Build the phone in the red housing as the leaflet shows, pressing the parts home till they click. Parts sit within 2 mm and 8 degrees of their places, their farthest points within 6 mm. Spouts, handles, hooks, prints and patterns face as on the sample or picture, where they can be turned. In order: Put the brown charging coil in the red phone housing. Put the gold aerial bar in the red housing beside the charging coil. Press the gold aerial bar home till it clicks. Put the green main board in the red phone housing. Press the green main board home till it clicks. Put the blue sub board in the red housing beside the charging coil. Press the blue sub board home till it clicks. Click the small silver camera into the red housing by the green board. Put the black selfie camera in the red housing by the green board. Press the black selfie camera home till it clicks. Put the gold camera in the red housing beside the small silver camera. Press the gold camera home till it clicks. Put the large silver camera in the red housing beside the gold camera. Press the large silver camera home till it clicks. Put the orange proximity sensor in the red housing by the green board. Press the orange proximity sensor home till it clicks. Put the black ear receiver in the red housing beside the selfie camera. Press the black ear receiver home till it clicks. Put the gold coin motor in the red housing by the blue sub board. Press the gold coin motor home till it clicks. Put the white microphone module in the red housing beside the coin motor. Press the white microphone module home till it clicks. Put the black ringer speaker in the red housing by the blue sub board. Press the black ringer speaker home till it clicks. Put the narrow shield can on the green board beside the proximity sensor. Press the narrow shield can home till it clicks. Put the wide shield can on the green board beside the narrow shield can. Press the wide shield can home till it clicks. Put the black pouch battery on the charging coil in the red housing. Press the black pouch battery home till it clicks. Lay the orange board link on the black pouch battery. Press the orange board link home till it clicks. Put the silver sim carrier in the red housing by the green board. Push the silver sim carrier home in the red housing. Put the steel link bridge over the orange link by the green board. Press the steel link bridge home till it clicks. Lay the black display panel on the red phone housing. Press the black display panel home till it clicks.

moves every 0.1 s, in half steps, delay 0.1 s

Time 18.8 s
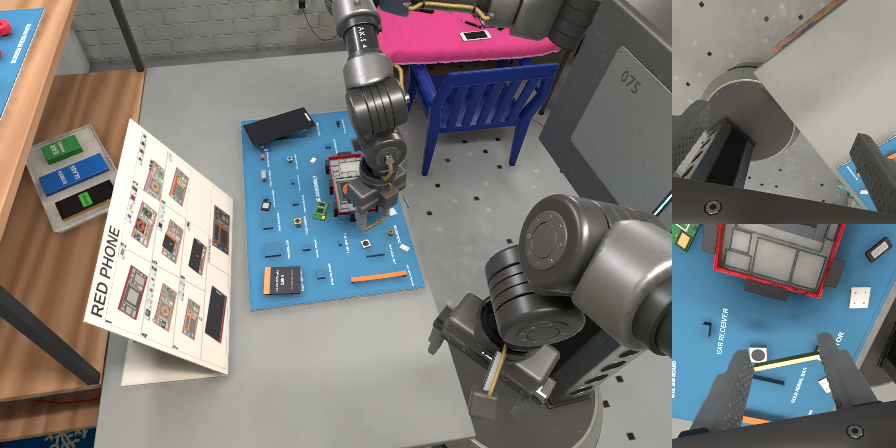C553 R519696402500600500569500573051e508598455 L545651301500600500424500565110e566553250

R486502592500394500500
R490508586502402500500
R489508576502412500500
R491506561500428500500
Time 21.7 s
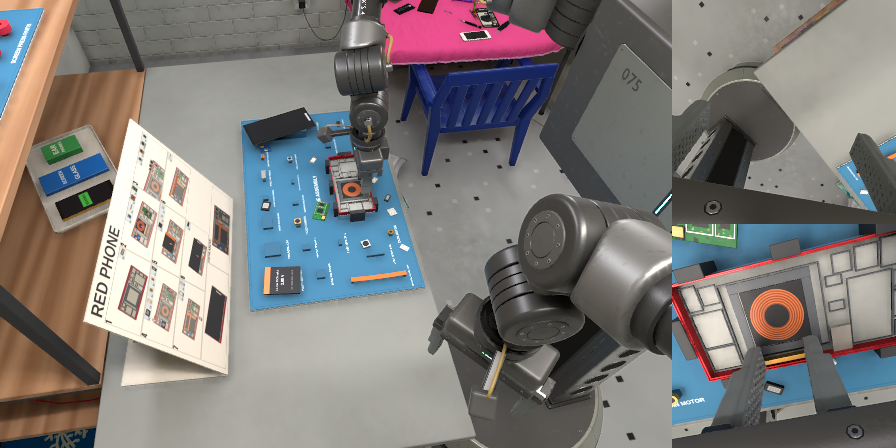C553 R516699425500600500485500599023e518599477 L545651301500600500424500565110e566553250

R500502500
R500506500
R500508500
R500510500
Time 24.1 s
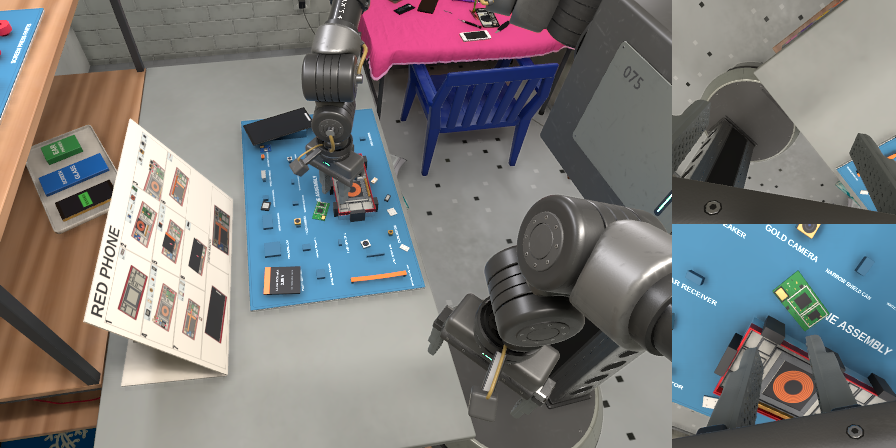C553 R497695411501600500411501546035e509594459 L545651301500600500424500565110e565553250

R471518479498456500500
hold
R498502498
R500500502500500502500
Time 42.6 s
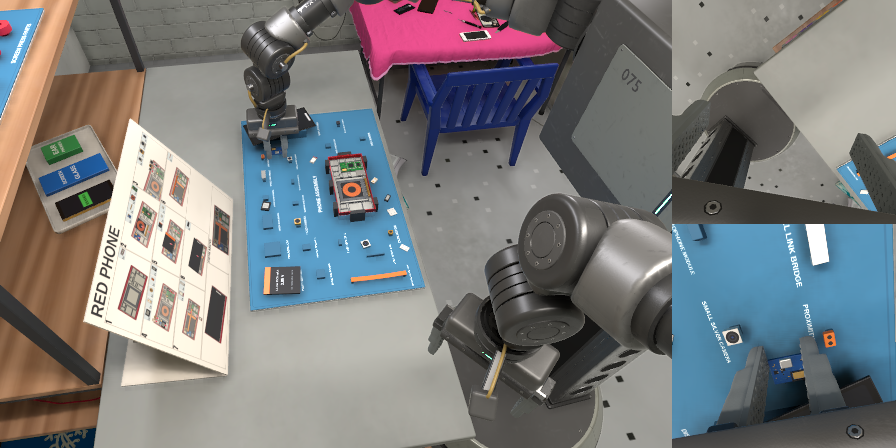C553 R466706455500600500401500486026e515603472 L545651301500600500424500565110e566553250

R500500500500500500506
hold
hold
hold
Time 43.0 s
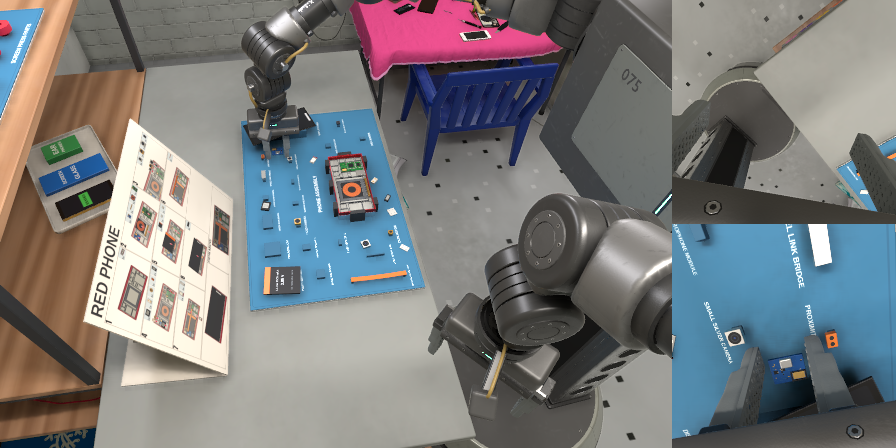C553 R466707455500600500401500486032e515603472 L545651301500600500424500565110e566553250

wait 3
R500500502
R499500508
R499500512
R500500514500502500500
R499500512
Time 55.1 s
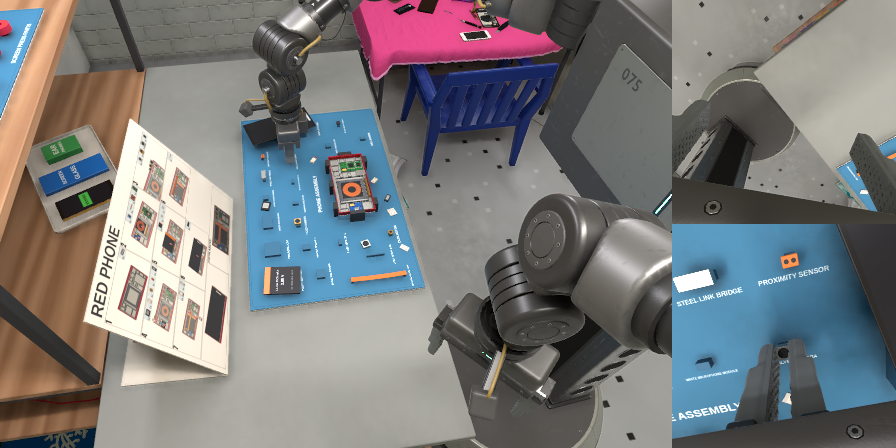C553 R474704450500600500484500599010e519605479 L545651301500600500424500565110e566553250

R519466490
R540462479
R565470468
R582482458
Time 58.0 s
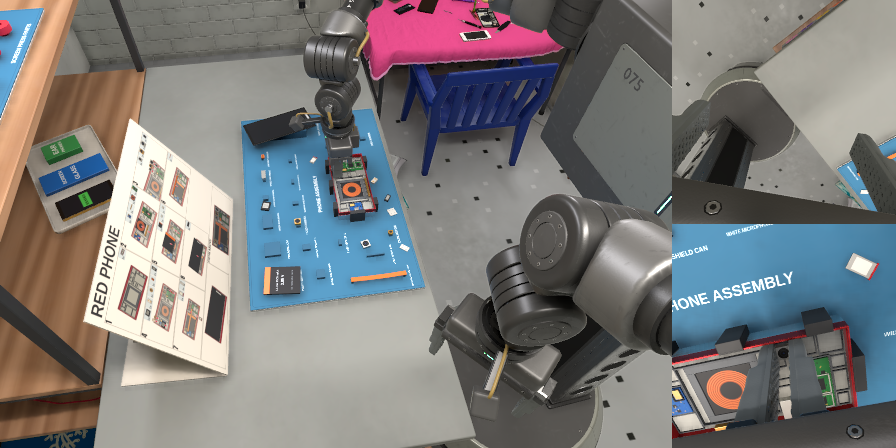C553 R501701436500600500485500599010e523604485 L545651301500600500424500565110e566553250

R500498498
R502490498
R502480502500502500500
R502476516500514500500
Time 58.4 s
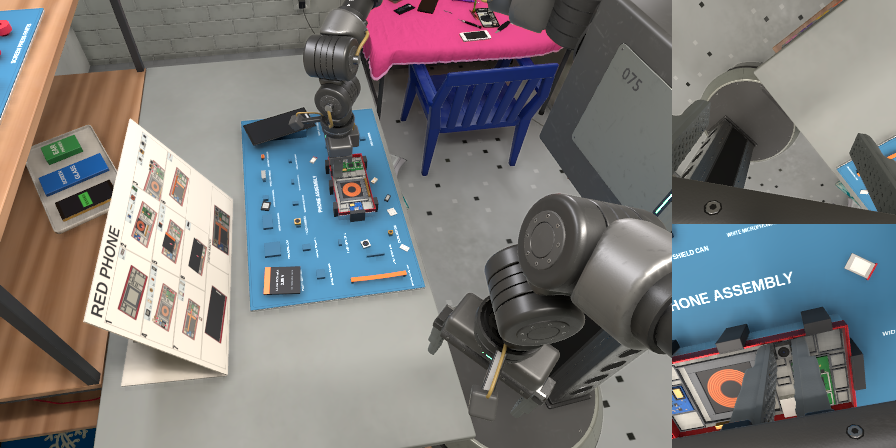C553 R501700436499600500485500599014e523603486 L545651301500600500424500565110e566553250

R502482534500532500505
R500486556500556500500
R500488574500574500500e542488550
R502490590500592500500
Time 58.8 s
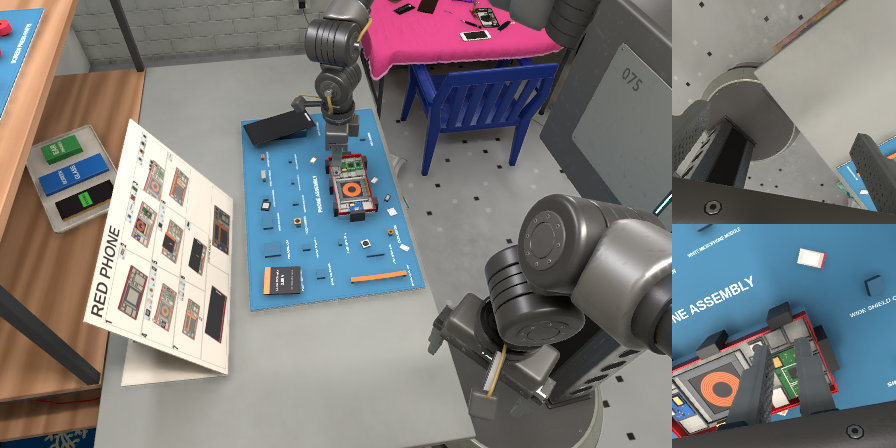C553 R502696446500600500518500598019e529602493 L545651301500600500424500565110e566553250

R503494600500602500500
R504498604500606500500
R504502604500604500500
R503508598500598500500
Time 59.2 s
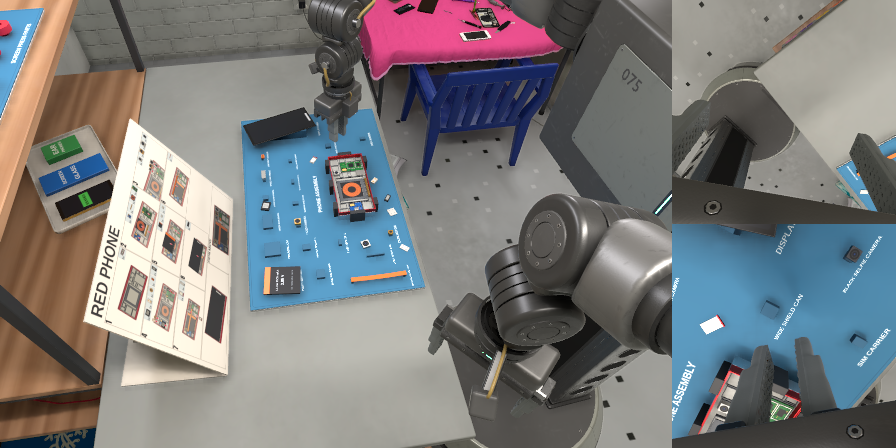C553 R502696465500600500577500564019e541602504 L545650301500600500424500565110e566553250

R504514588500588500500
R502522568500570500500
R502526548500550500500
R499520526502528500500
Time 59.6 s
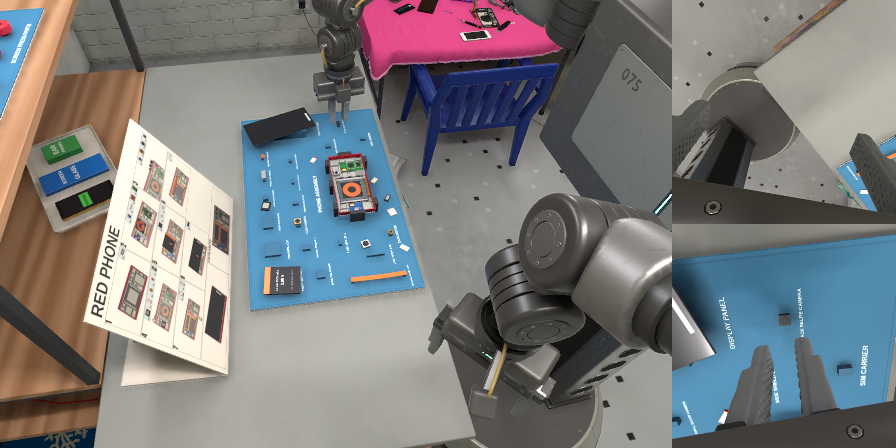C553 R502700479500600500598500520019e548604509 L545650301500600500424500565110e566553250

hold
R500500500
R502498500500500500500
hold
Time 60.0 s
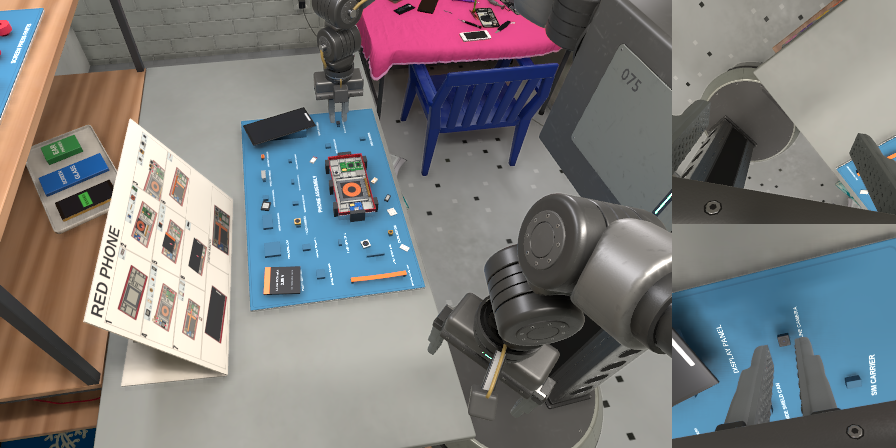C553 R502701481500600500599500515019e548604509 L545651301500600500424500565110e566553250

R500504500
R500510500
R500516500
R502518500500502500500
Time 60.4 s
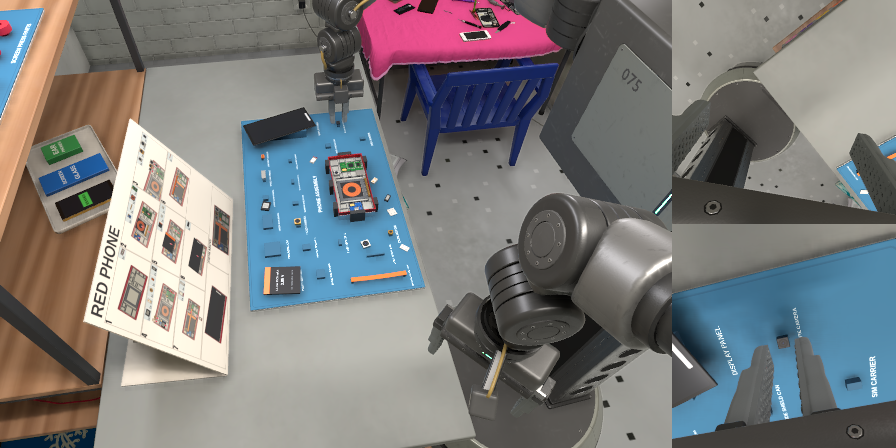C553 R502702481500600500599500515019e548605509 L545651301500600500424500565110e566553250

R502514500
hold
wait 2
R500500498500500500488
hold
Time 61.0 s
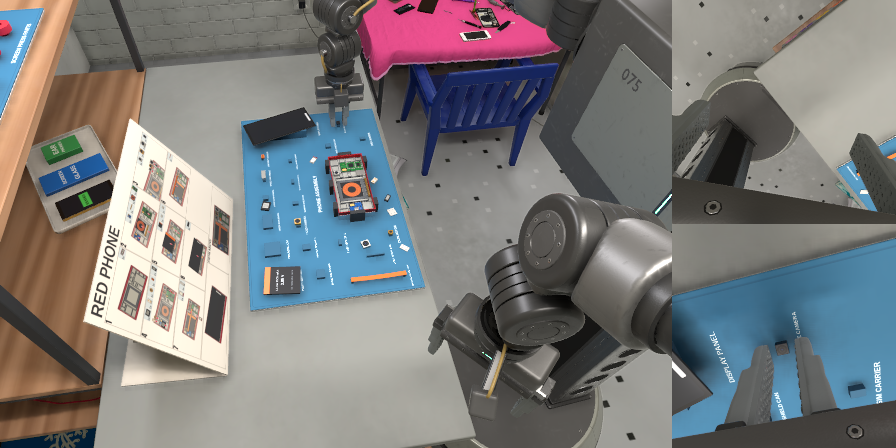C553 R503704481500600500599500514019e548605509 L545651301500600500424500565110e566553250

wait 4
R500500500500500500497
hold
hold
R502490500
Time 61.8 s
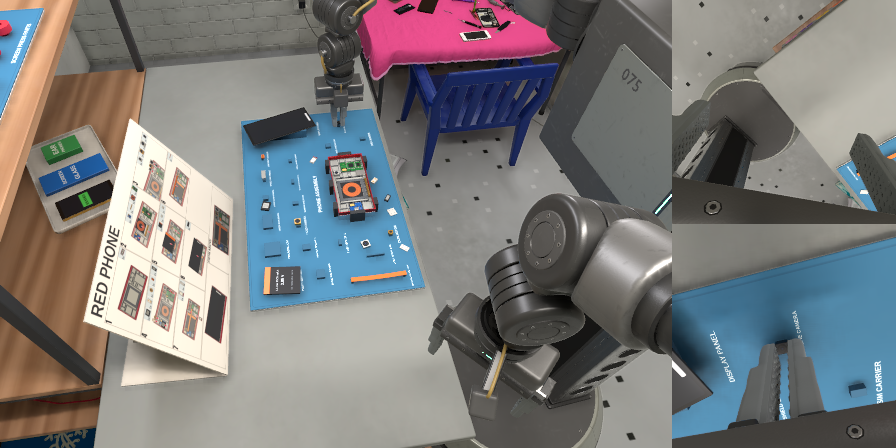C553 R503704481500600500599500514008e548605509 L545650301500600500424500565110e566553250

R502478498e504488504
R500466484e498482500
R502462466
R503470439500498500500
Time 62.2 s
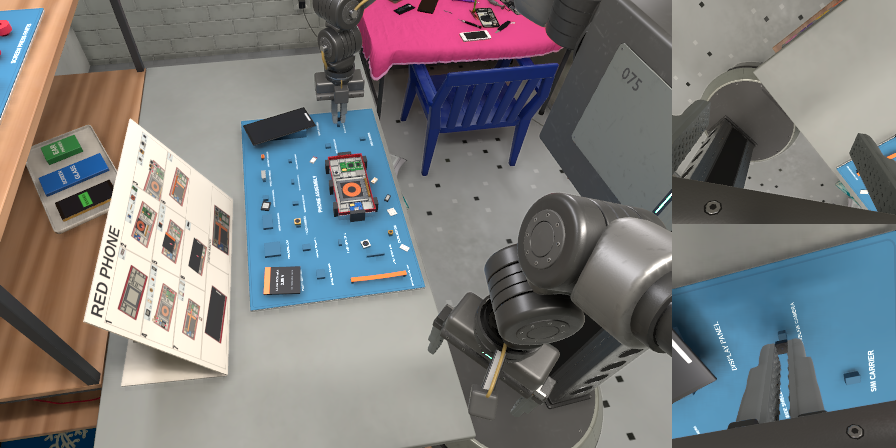C553 R503699478500600500599500514008e547603509 L545651301500600500424500565110e566553250

R505480419
R503492405
R505498401
R505504403
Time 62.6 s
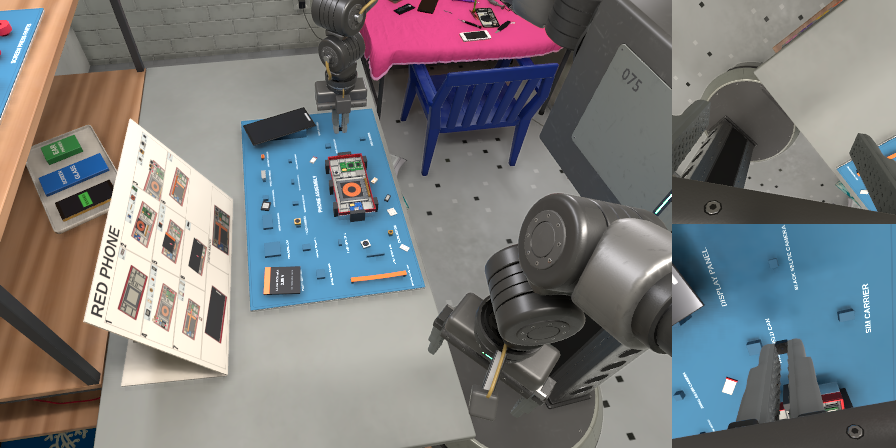C553 R504696461500600500599500515008e539603503 L545650301500600500424500565110e566553250

R506506409e446504452
R503506425e455504457
R502506445e466502466
R503504471
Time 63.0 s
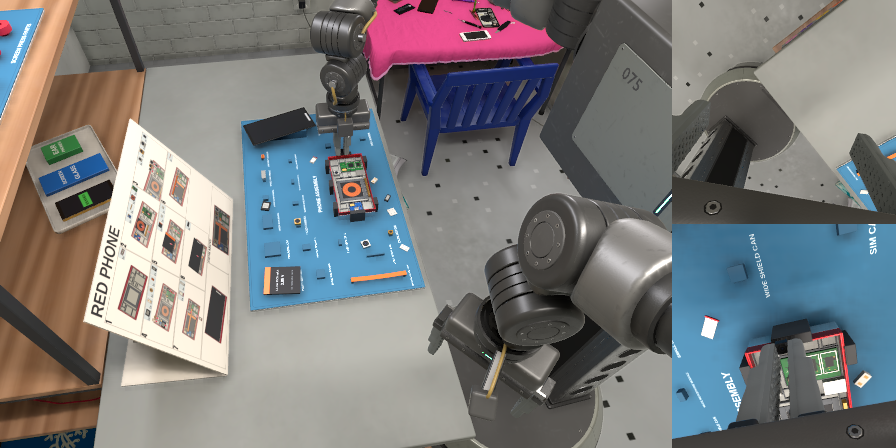C553 R504697446500600500599500515008e531604495 L545651301500600500424500565110e566553250

hold
hold
R500500500
hold
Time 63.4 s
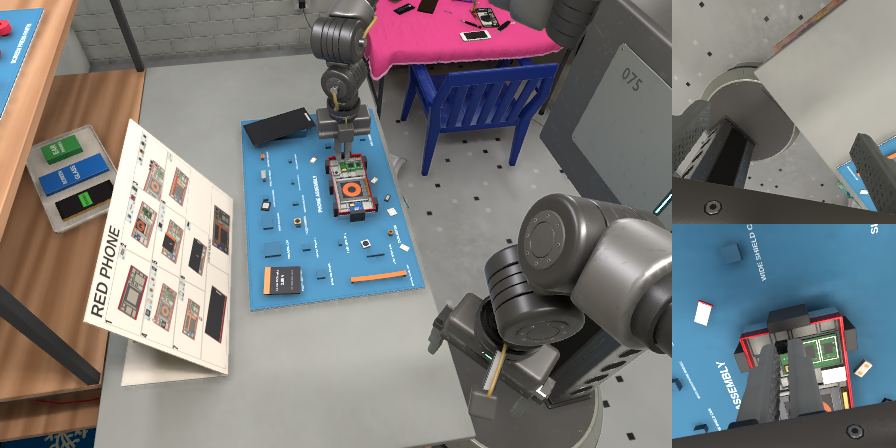C553 R505698445500600500599500515008e530604494 L545650301500600500424500565110e566553250

R500502500500498500500
R500508502
R500514504
R500518504
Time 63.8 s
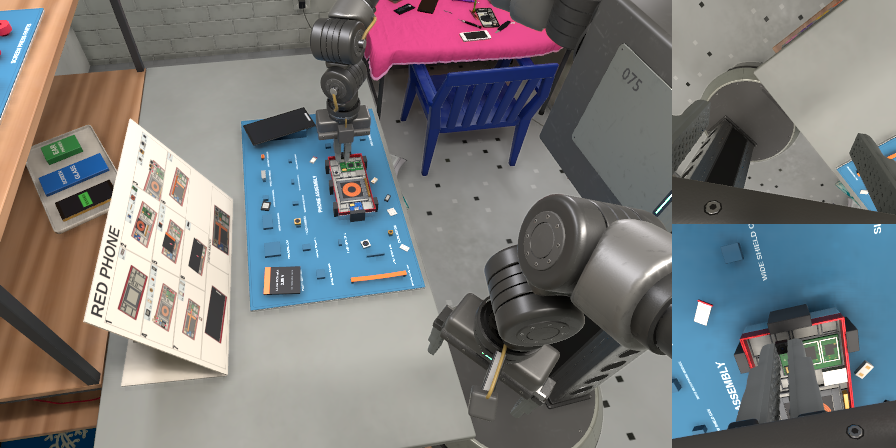C553 R505699445500600500599500515008e530605494 L545651301500600500424500565110e566553250

R500514502
hold
R500500498500500500505
hold
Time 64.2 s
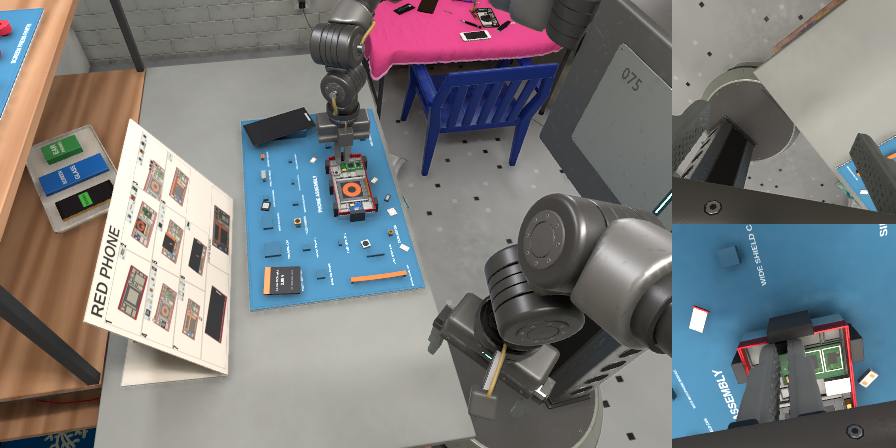C553 R505701445500600500599500515008e530606493 L545651301500600500424500565110e566553250

R500500500
hold
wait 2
R500494500
R500490500
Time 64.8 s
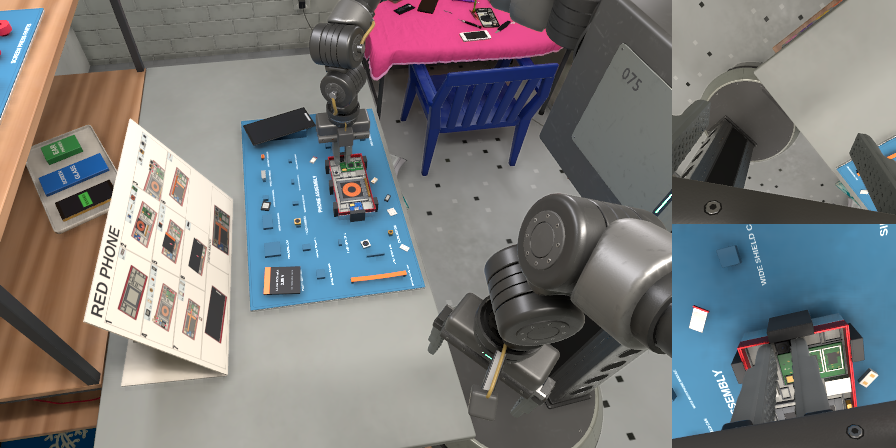C553 R505701445500600500599500515013e530606493 L545651301500600500424500565110e566553250

R500490500
hold
hold
R500500500500500500487
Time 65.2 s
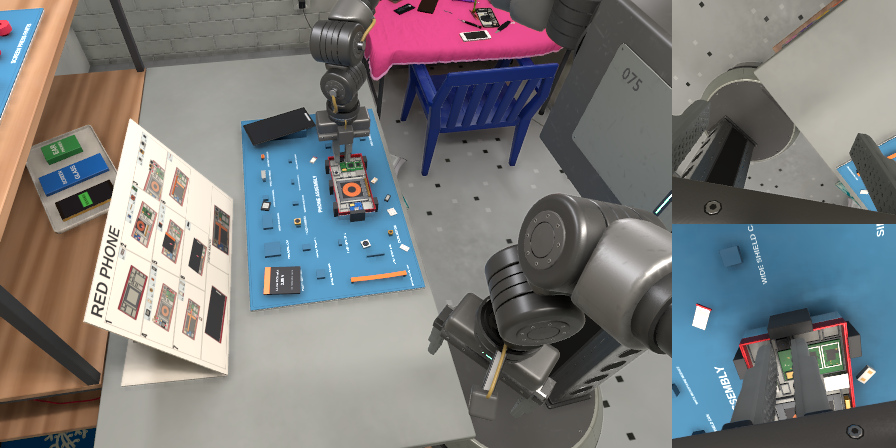C553 R504699445500600500599500515013e530605494 L545651301500600500424500565110e566553250

hold
hold
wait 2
R502502500
R502506500
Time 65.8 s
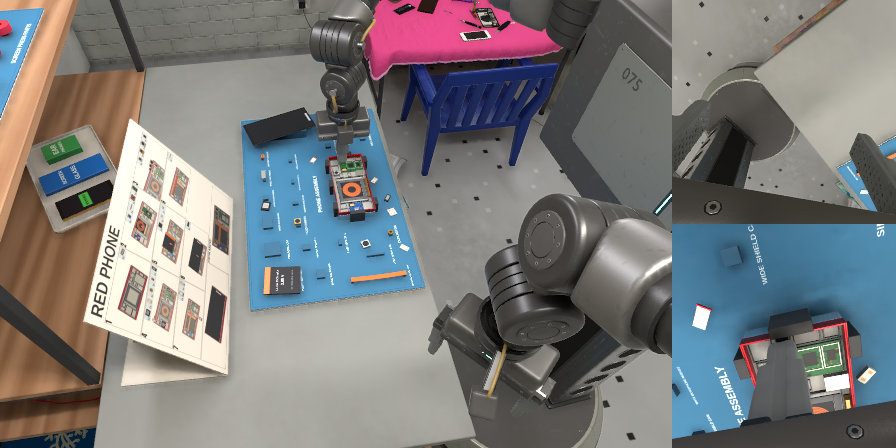C553 R504700445500600500599500515000e530605494 L545651301500600500424500565110e566553250

R500510500
R500512500
R500510500
R500512500
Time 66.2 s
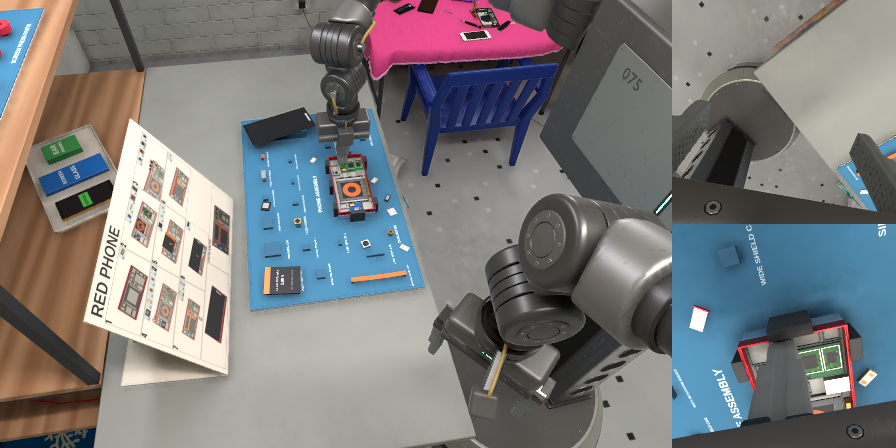C553 R505701445500600500599500515000e530606493 L545650301500600500424500565110e566553250

R500512500
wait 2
R500496500
R498484498498498500500
R490476487498484500500
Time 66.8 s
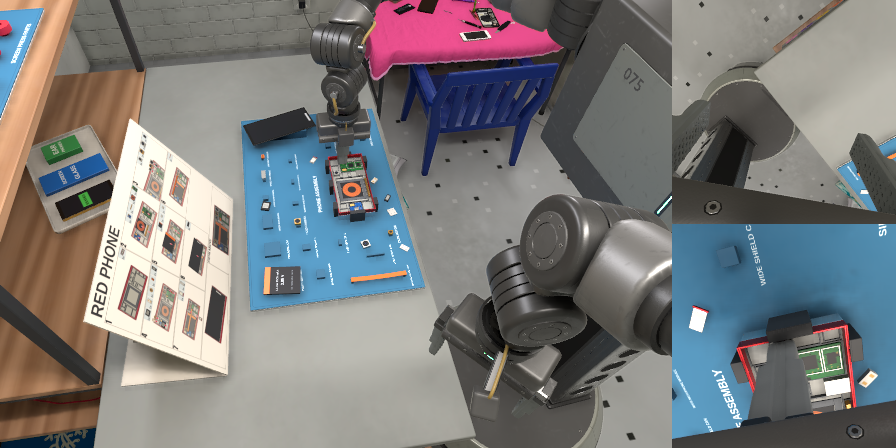C553 R505700445500600500599500515000e530605494 L545651301500600500424500565110e566553250

R482476470500468500523
R472482447500444500500
R462486428500426500500e446486434
R450490413500410500500
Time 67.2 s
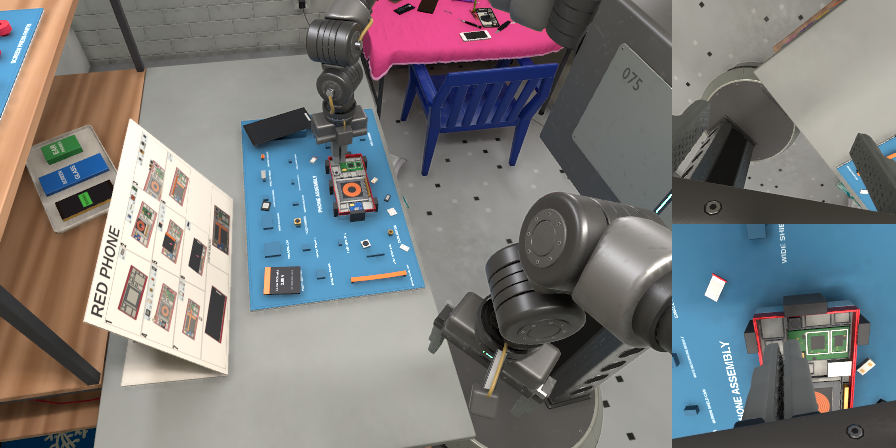C553 R502697440500600500594500534010e526604490 L545650301500600500424500565110e566553250

R445494404500400500500
R444498402500396500500
R444502402500394502500
R449506409500402502500e456490400
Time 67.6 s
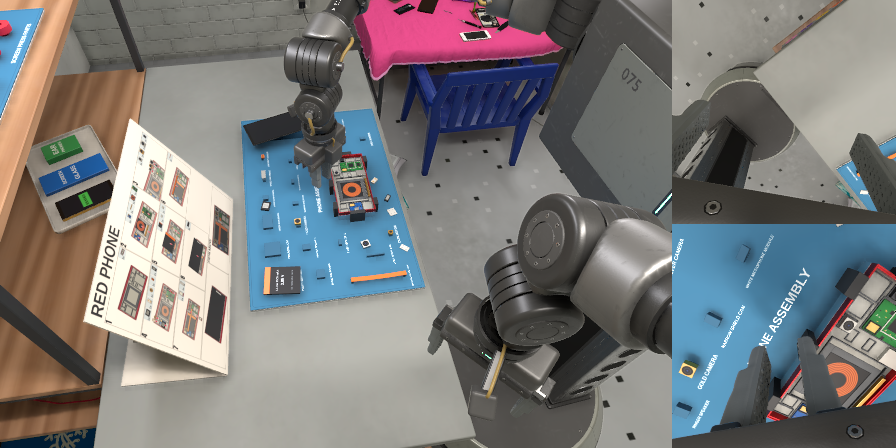C553 R490696420500600500547500588023e513602467 L545650301500600500424500565110e566553250

R454512419500414502500
R462520436500430500500
R475526455500450500500
R487520475500472500500
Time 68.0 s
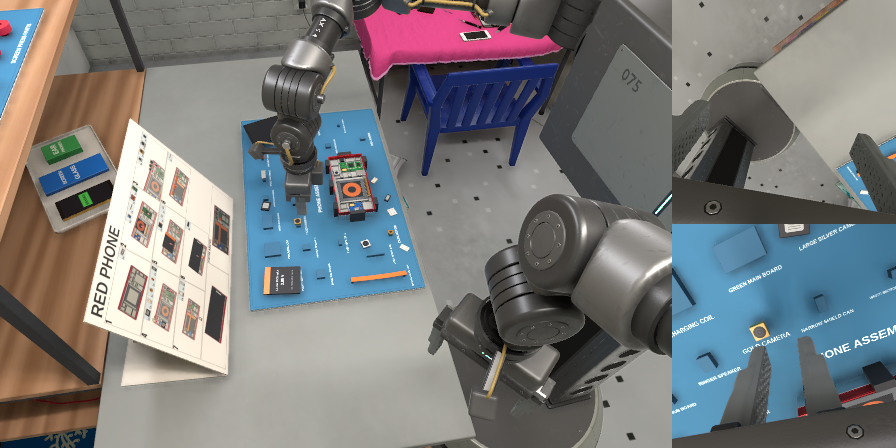C553 R482698405500600500494500600023e507602452 L545651301500600500424500565110e566553250

hold
hold
hold
hold
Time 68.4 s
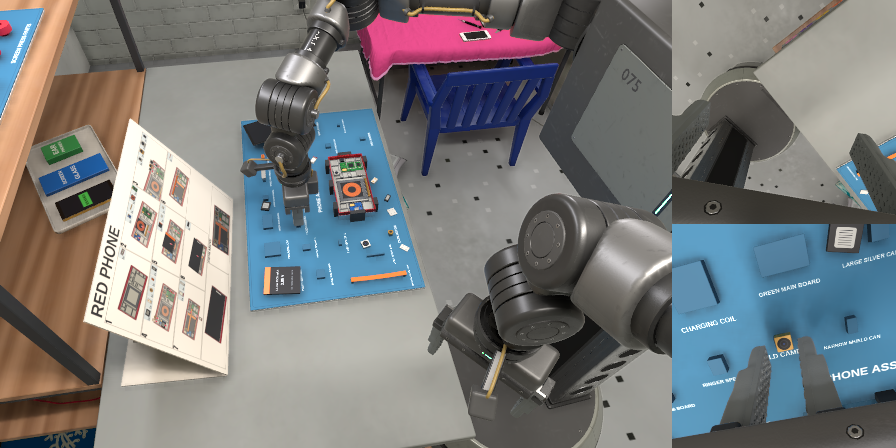C553 R481700403500600500486500599023e507603450 L545650301500600500424500565110e566553250

R498506500
R498514500498498500500
R498518500
R500516502
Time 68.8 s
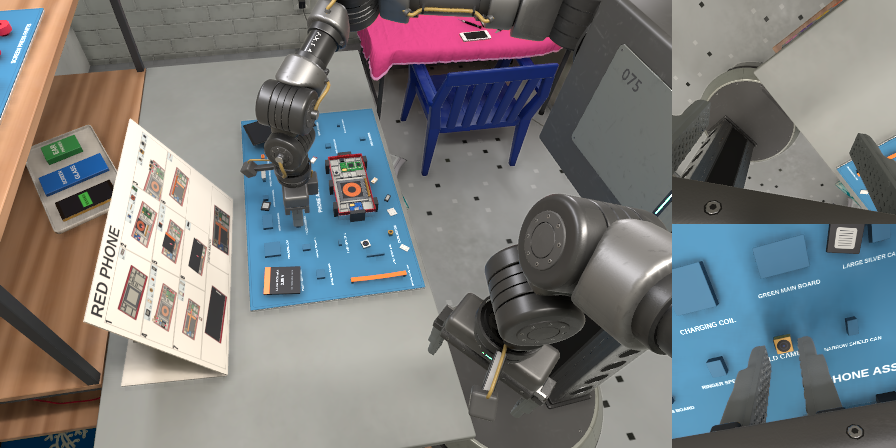C553 R481702403500600500486500599023e507604450 L545651301500600500424500565110e566553250

R500510500
hold
hold
hold
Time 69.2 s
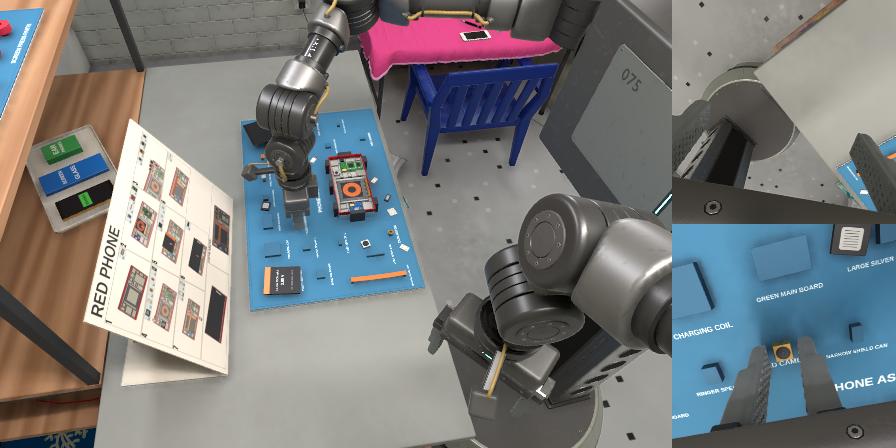C553 R481704403500600499486501599023e507605450 L545651301500600500424500565110e566553250

R500500500500500500486
hold
hold
hold
hold
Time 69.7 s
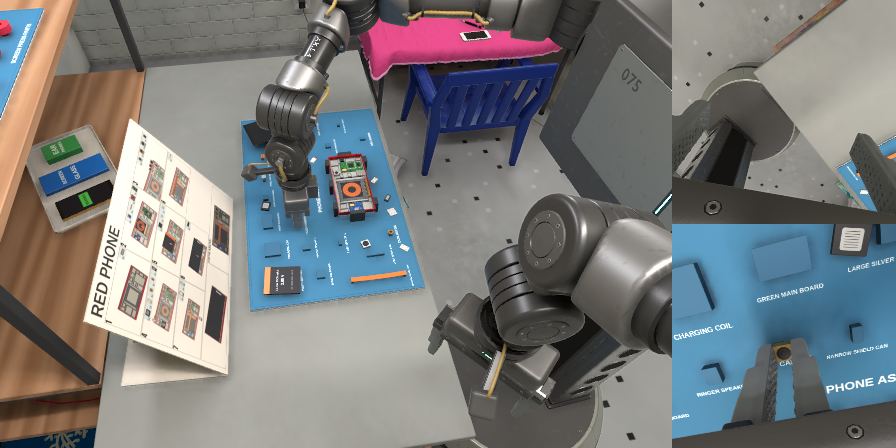C553 R481704403500600499486501599012e507605450 L545651301500600500424500565110e566553250

hold
R500500500500500502495
hold
R500500500500500500500
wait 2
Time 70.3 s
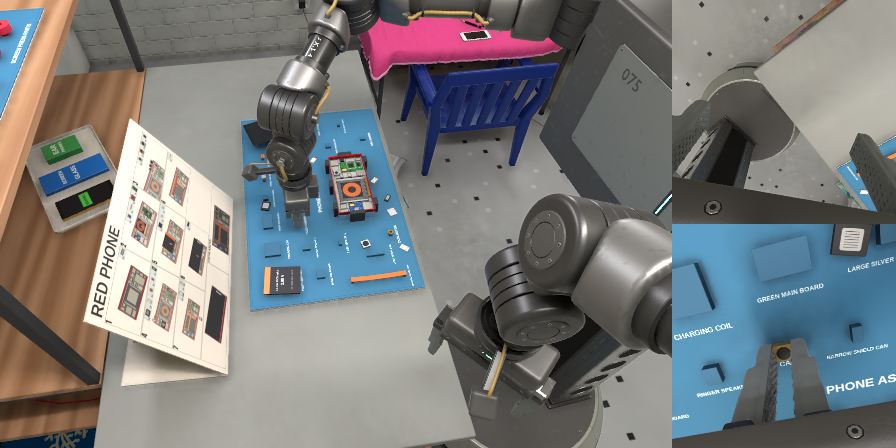C553 R481704403500600500486500599012e507605450 L545651301500600500424500565110e566553250

R500490500
R502478502
R508468513
R515464528
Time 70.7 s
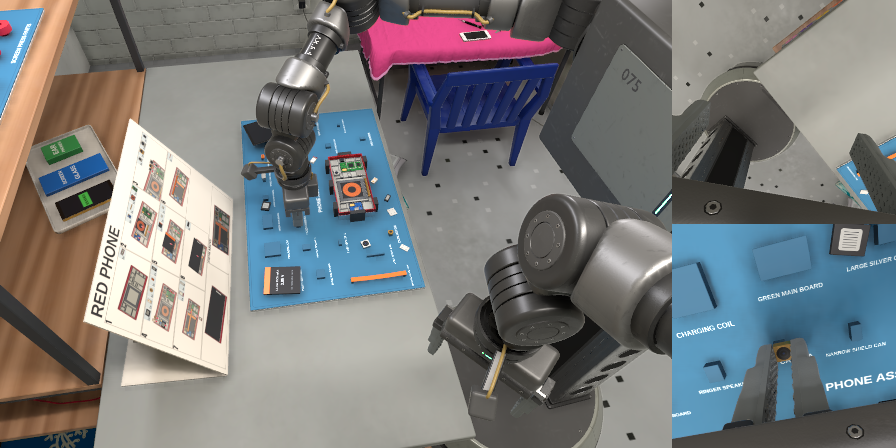C553 R481701403500600499486500599012e507603451 L545651301500600500424500565110e566553250

R526470547
R533480561
R541490576
R546494583
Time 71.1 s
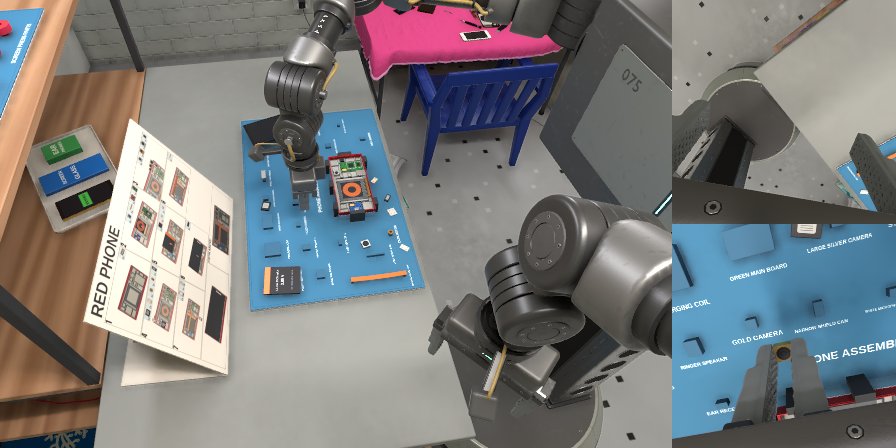C553 R486696413499600499486500599012e511600464 L545651301500600500424500565110e566553250

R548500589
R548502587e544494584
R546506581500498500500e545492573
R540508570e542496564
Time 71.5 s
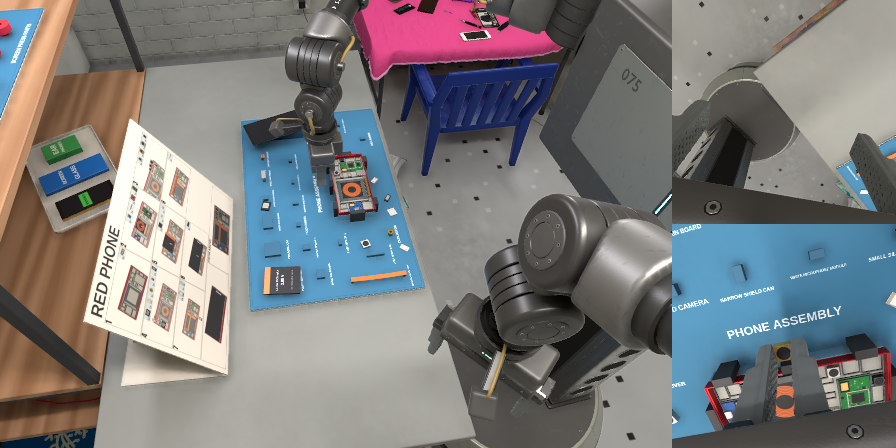C553 R495696430500600499486501599012e519599480 L545651301500600500424500565110e566553250

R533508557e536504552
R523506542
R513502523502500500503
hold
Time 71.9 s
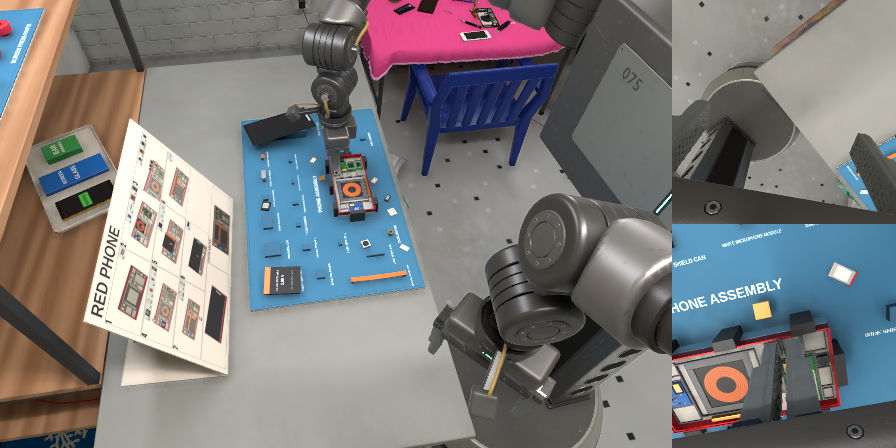C553 R501697440499600499485501599005e525599488 L545650301500600500424500565110e566553250

hold
R496500496500512504500
R491500495499526510516
R487498491500546516500
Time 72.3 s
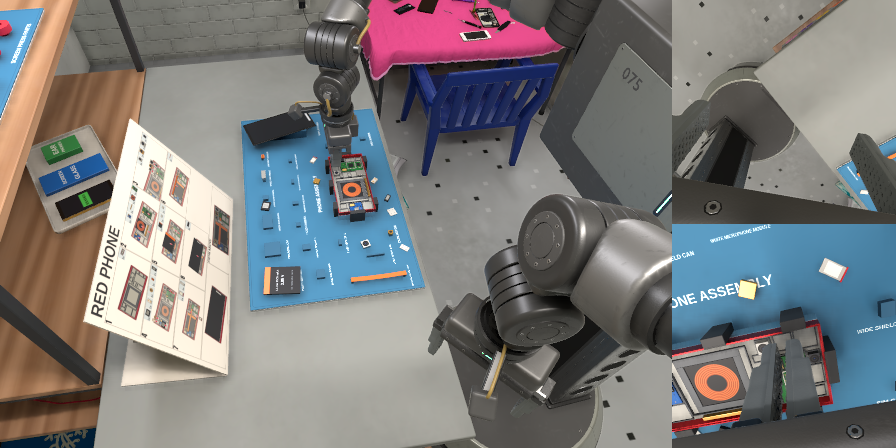C553 R501697440499600500487500599005e525599488 L545651301500600500424500565110e566553250

R483498490501560522500
R479496488505576528500
R476494487512588531500
R472494485518598530500e435494407
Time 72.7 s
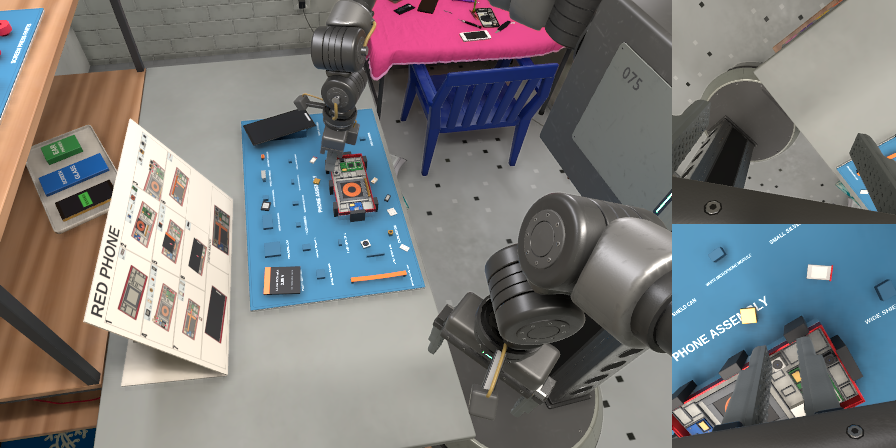C553 R497697438483598506532500595021e522601484 L545650301500600500424500565110e566553250

R474496487522602530500e422472362
R477496491527604527500e419452320
R481496492533606522500e433452302
R485500494536604516500e453478304
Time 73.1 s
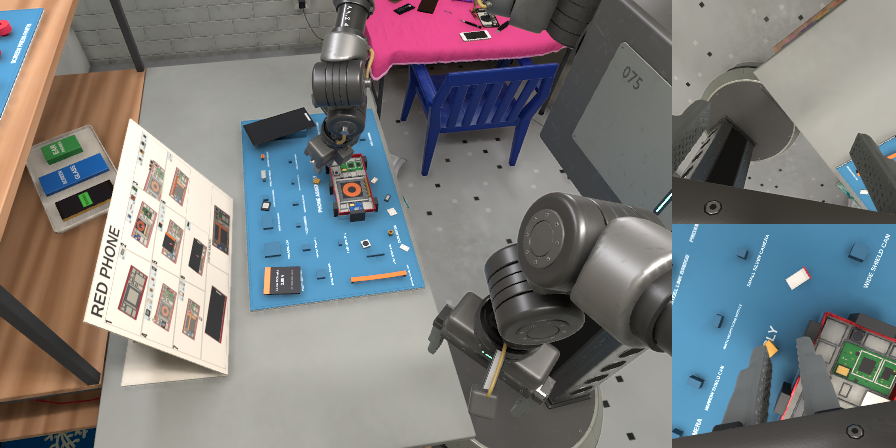C553 R492697436479592534584499555021e508594454 L545651301500600499424500565110e566553250

R489506493535598510500e473508334
R493514493533586504500e488534360
R495520493528574501500e499552385
R497524492520558498500e503550407
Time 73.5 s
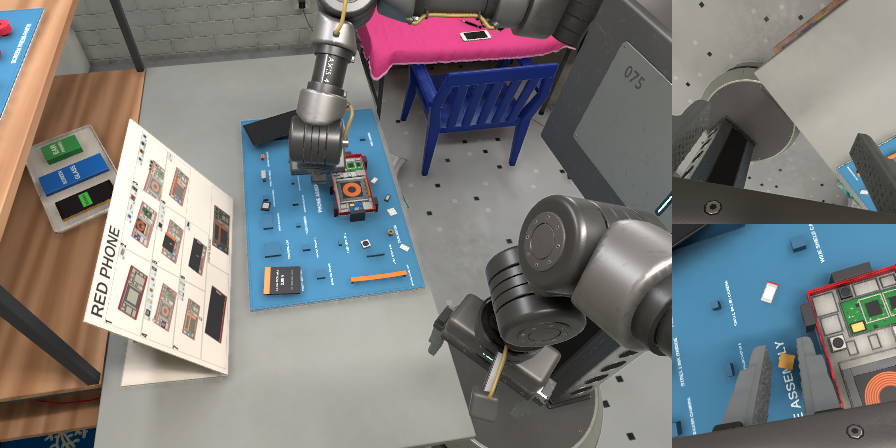C553 R490698435504580560600499495021e505599425 L545651301500600500424500565110e565553250

R499518492514540498500e506542433
R500512496508522499500e505526457
Re502514486
hold
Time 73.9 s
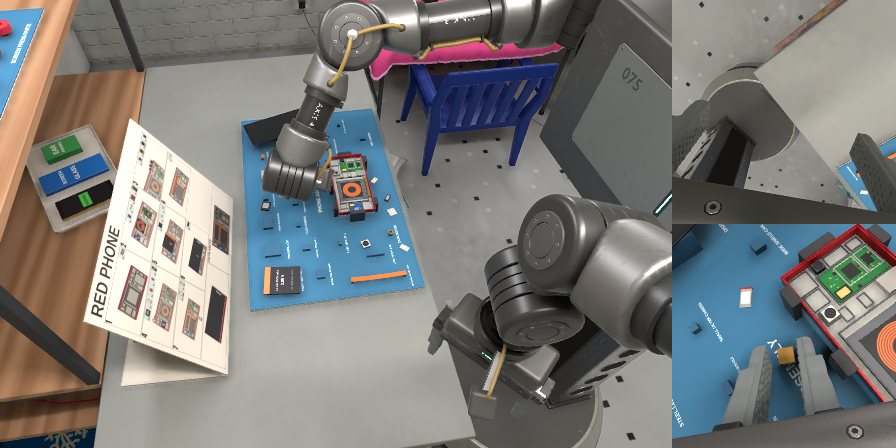C553 R490701433520574564596500470021e506605416 L545651301500600500424500565110e566553250

hold
R500500500
R500504500
R502510502
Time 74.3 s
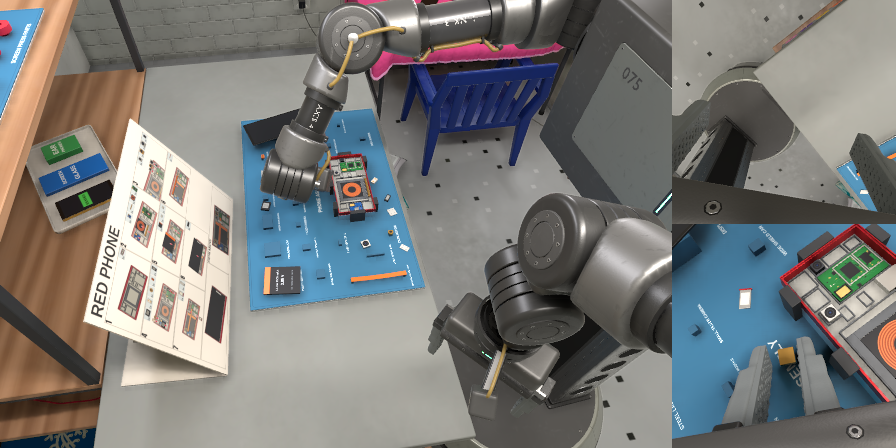C553 R490701433520574564596500470021e506605416 L545651301500600500424500565110e566553250

R502516504
R500516504
R500512504
R500508502
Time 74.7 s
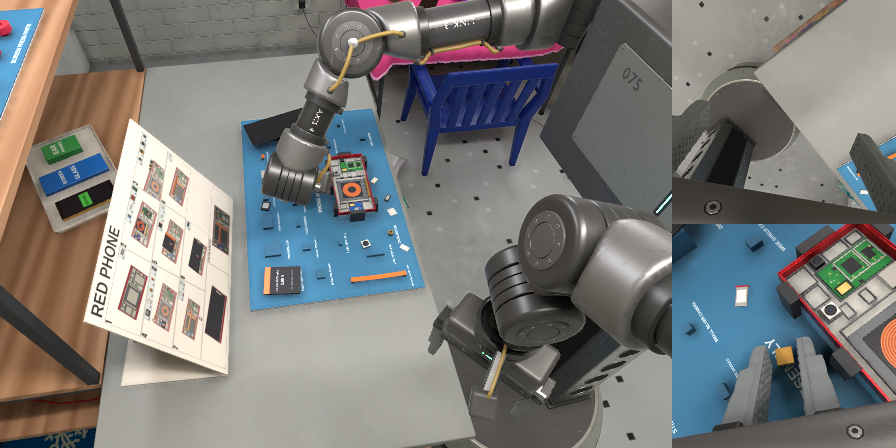C553 R490704434520574564596500471021e506607416 L545651301500600500424500565110e566553250

hold
R500500500
hold
R500500500500500500487
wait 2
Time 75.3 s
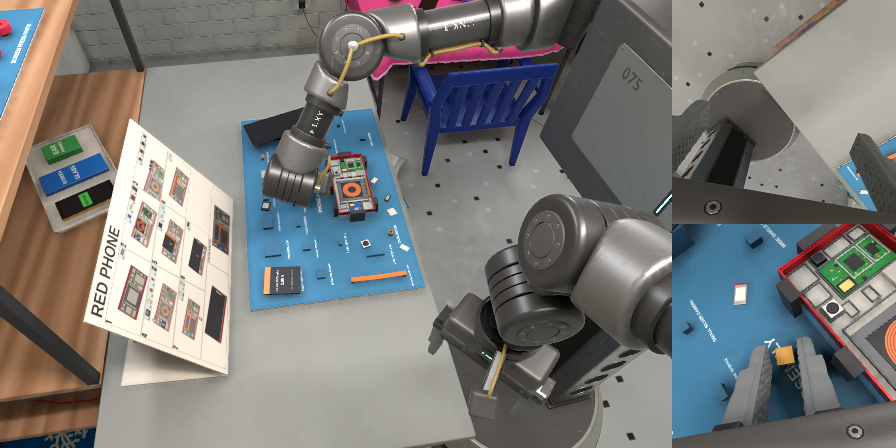C553 R490705434520574564596500471021e506608416 L545651301500600500424500565110e566553250

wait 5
R500500500500500500495
hold
hold
R500498502492500503500
